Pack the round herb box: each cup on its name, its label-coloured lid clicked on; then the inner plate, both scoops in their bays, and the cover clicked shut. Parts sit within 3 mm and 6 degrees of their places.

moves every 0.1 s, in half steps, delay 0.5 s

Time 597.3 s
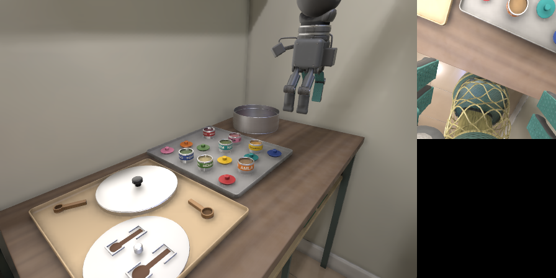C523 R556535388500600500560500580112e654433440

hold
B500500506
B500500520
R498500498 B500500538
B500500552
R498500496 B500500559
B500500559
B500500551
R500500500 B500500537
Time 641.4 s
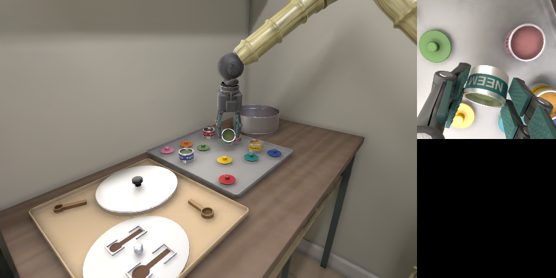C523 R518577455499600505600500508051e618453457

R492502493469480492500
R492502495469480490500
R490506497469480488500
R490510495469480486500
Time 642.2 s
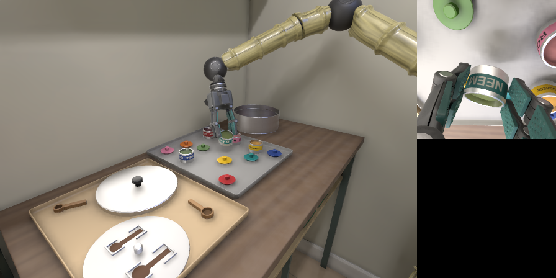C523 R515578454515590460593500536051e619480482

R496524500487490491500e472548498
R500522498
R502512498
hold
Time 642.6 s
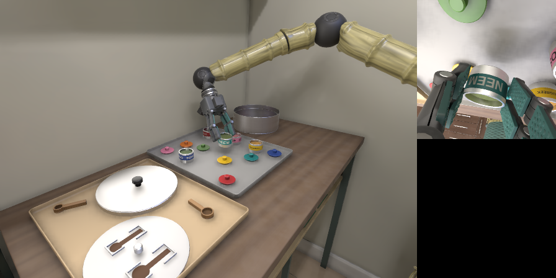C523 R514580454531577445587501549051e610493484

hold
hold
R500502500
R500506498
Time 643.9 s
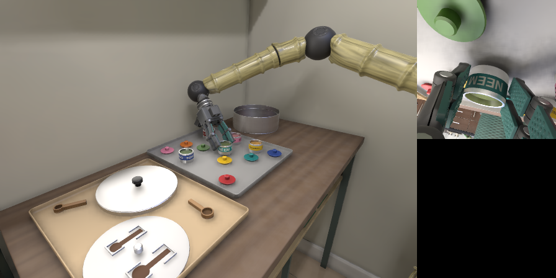C523 R513589454538571441584500555051e603504483

hold
R500500498
hold
R500494498506500502500
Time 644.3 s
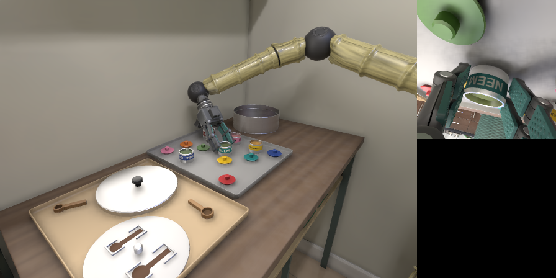C523 R513589454538571441584500555051e603504483

R500488498512502507500
R502482498519504513500
R504484498525504516500
R502484498527504518500
R500486498529504518500
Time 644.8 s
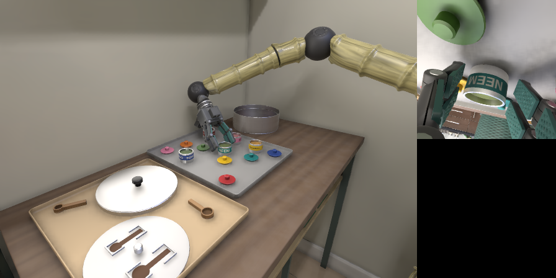C523 R513589454538571441584500555064e603504483

R500486500531504518500e531442490
R502486498529504518500
R502486498529506518500
R500486498529506516500
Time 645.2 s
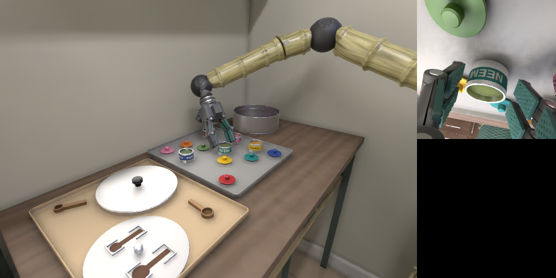C523 R514587454531581450585500553064e607496483

R500486496531504516500
R500488496531504516500
R502488498527504514500
R502490500523504512500e508456469
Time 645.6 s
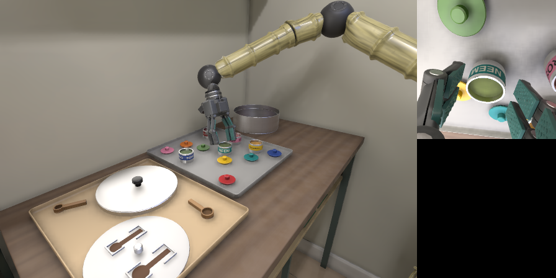C523 R514584454518593468586500550064e613483481

R500494500514502507500
hold
hold
hold
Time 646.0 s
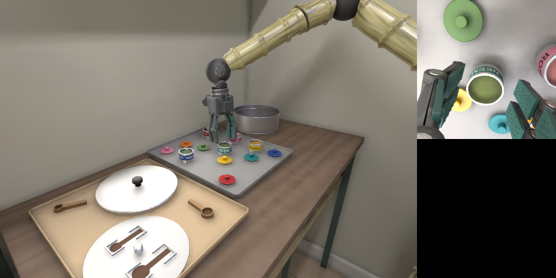C523 R514581454506599489588500547064e617470473

hold
hold
R500500498
R500502498
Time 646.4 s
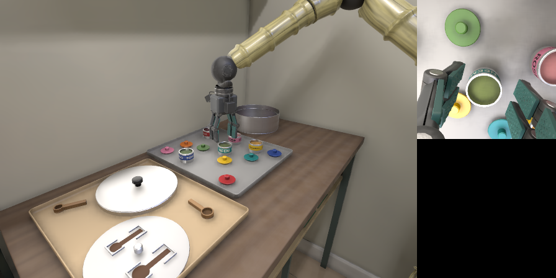C523 R514580454500600500589500546064e618464469

hold
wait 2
Re497488484
Re489470461
Re484460445
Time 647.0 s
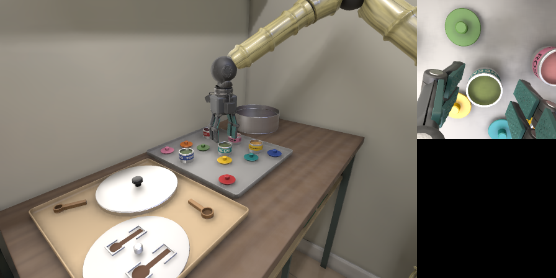C523 R514580453500600500589500546064e618464469

Re480460438
R500500498e480464436
Re480468436
Re478470436
Re478474436
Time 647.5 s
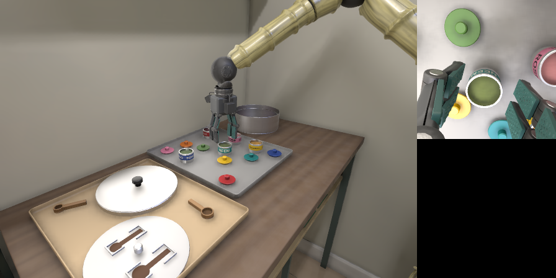C523 R514580454500600500589500546064e616461465

Re479476434
Re478480436
R500500498e476484436
Re476488436
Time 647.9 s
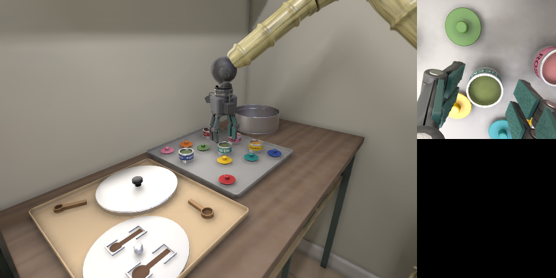C523 R514580453500600499589500546064e612454452

Re483492453
hold
hold
R500500502
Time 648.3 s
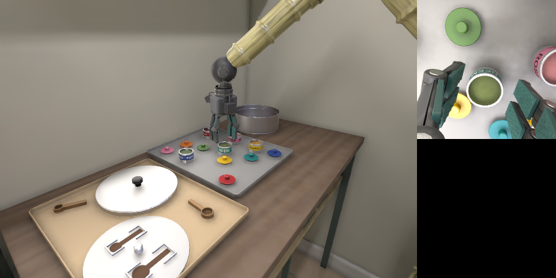C523 R514580453500600499589500546064e607448438

hold
hold
R498506500
R498514502
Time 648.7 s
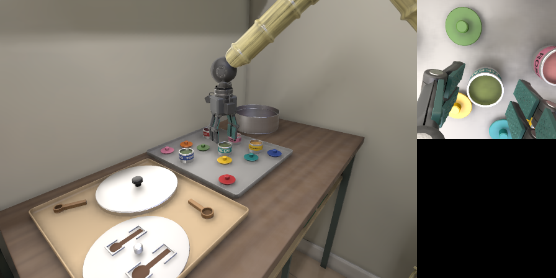C523 R514580453500600500589500546064e604447429

R498522502502500500500
R498526502
R500522500
R500514500
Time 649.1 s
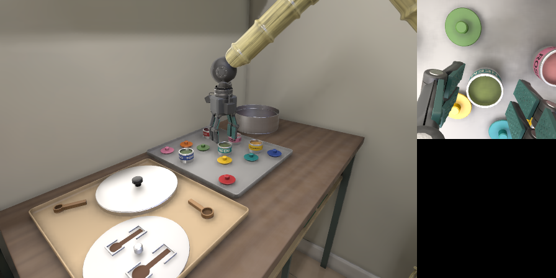C523 R514580453500600500589500546064e604447429

R500506500
hold
R500500500500500500460
R502500500500500500460
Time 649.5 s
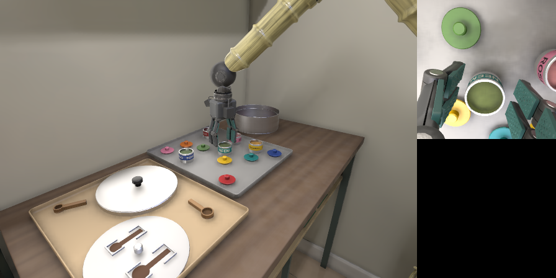C523 R514584454500600500589500546064e601449429

R502498500500500500460
R500500498500500500490
R500500498500500500490
R500500500500500500490
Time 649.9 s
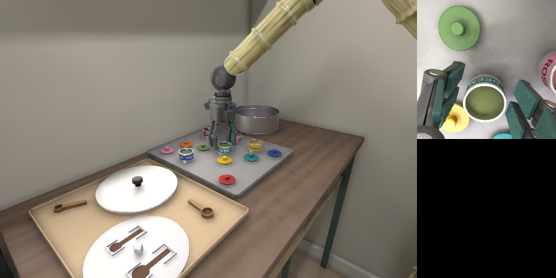C523 R513586454500600501589500546064e600450429

hold
hold
hold
hold
hold
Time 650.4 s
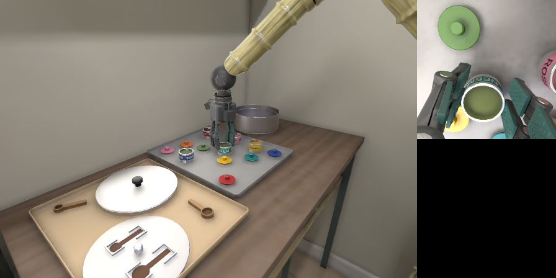C523 R514586454500600500589500546050e600450429

R500488500
R502476502
R509456511
R519440521
R533436540500502500500
R546442557500504500500
R557454568500504500500
R563464575500506500500e559478538
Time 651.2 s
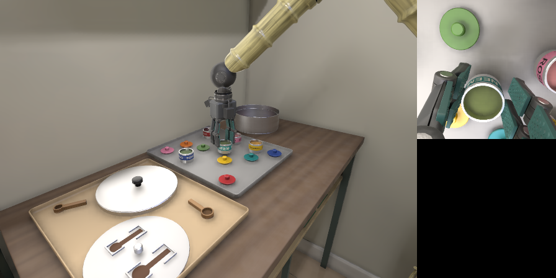C523 R514583454500600500589500546050e602449429

R565474577500508500500e555484542
R565482579500508498500e549488538
R565488579500508498500e548492533
R565488579500508500500e548494533
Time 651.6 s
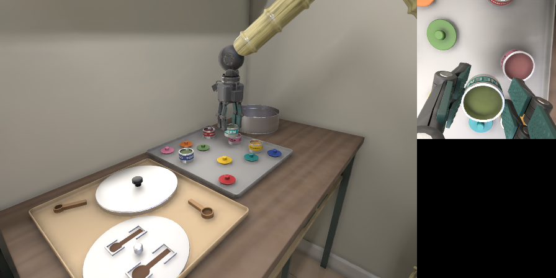C523 R522570464500600500590500544050e612442432

R566490581502508500500e548496533
R565490579502506498500
R563494575500506498500
R557496570500506500500
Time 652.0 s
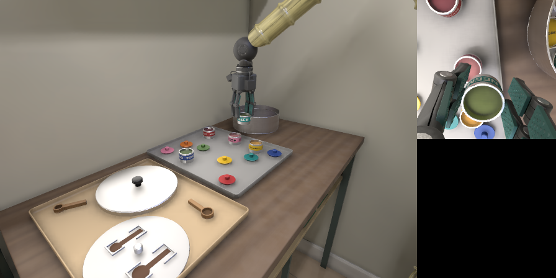C523 R537565481499600500592500539050e625438440

R548498560502506500500
R539502547
R524508530502504498500
R513510515
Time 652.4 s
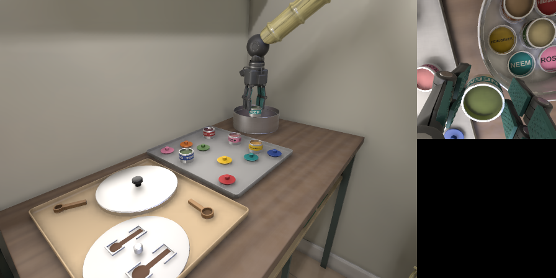C523 R551564498500600500594500534050e636437448

R506506506
R502500500
hold
hold
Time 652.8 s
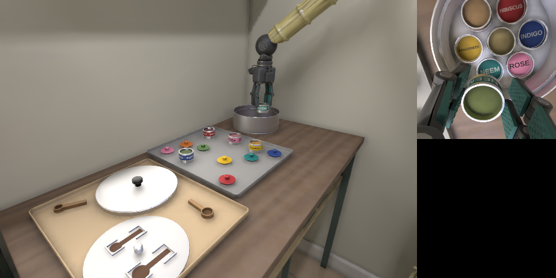C523 R561564510499600500595500531050e643437454

R498510498
R498524498
R498546500e488518521
R500562500e482526527
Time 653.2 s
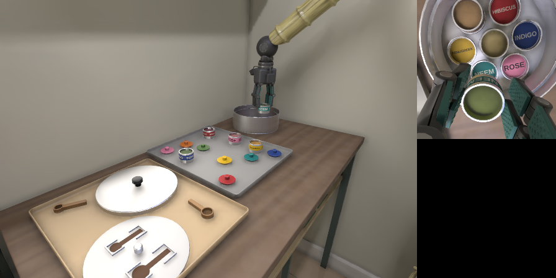C523 R563565512500600501595500530050e643438454

R500564500e476526522
R500558500e477524518
R500540498e483518513
R500530498e487512509
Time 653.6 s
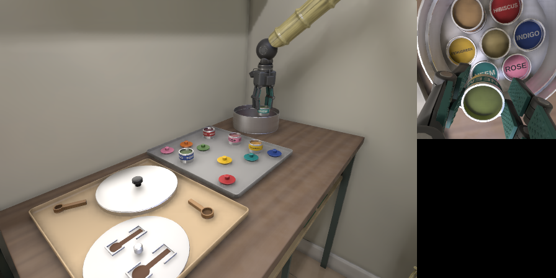C523 R562569511500600501595500530050e641439455

R500518498e492508505
R500514498e494506506
Re496504504
hold
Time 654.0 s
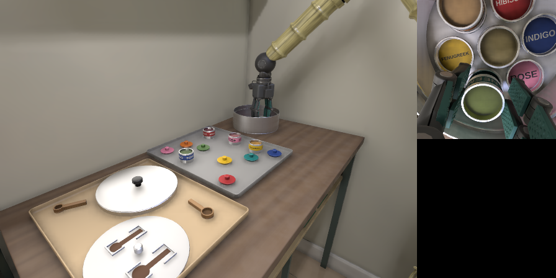C523 R562583512500600501595500530050e637444460

hold
hold
R500500498500500500510
R500500500500500500508
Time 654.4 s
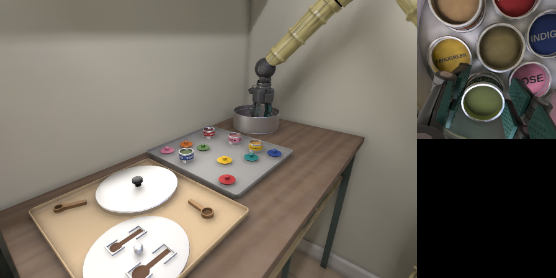C523 R562587512500600501595500530050e635446462

hold
hold
R500496498
R500486498
R500472498
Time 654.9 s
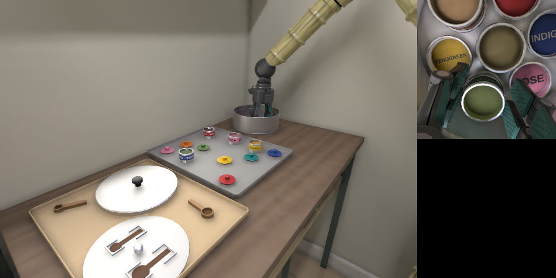C523 R562587511500600501595500530060e634447462

R500448498
R496428496
R477422478
R455432455
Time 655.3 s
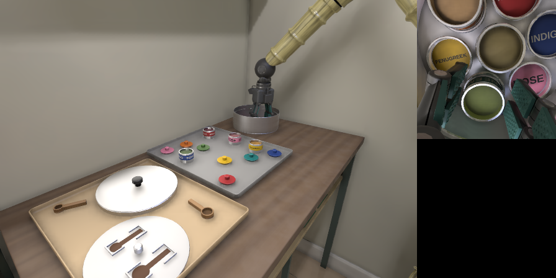C523 R562586512500600501595500530058e634447462

R434456437
R425480427498500500506
R423496422498500500500e450504464
R421502422e448508464
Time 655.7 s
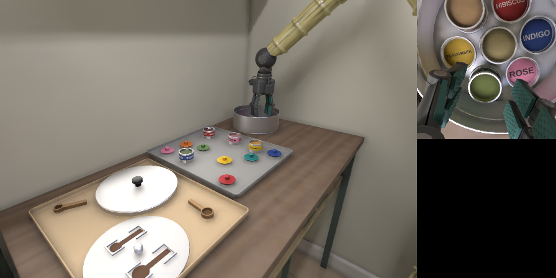C523 R562574511500600501595500530058e638442458

R421506422
R421510422
R421512422
R421514422
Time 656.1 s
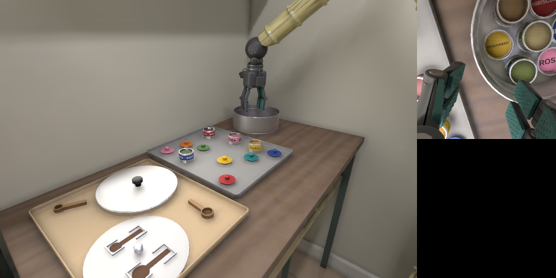C523 R547566497500600500595500530064e633438448

R423514422
R421514422e444524464
R421516424e446528466
R423516424e447528462
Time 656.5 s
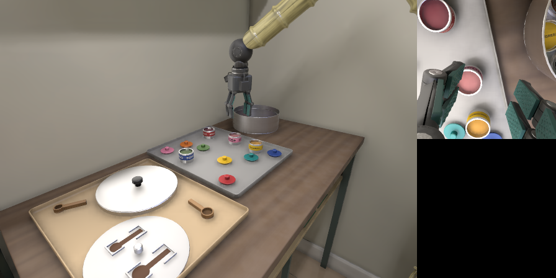C523 R530568481500600501596500530064e620440440

R423516422
R423518424
R425520425
R431520431
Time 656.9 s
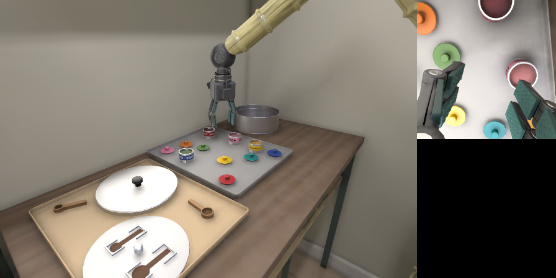C523 R512571464500600501595500530064e607445430

R442518442
R451518452
R468518470
R483514483
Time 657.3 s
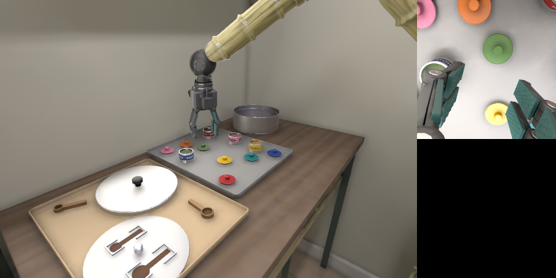C523 R495574448500600501596500530064e594452421

R494506494
hold
hold
R500500500
